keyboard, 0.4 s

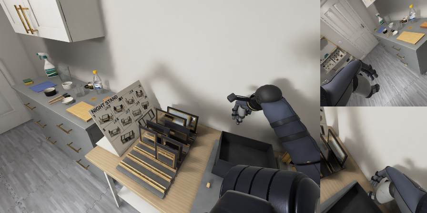R 359 436 518, 3 100 2, 15 -2 99, 17, tips 15 31 125, 24 63 126, 7 63 126, -10 40 66, -21 39 60. L -538 310 304, -5 100 3, 75 6 -66, 17, tips 15 -31 125, 24 -63 126, 6 -63 126, -10 -40 66, -22 -39 59. Base. Head -43 35. Camera 689, 0 57 82, 100 0 0

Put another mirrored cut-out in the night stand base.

R> a84 r3 w18 k1 e5 j1 x1 L> x1
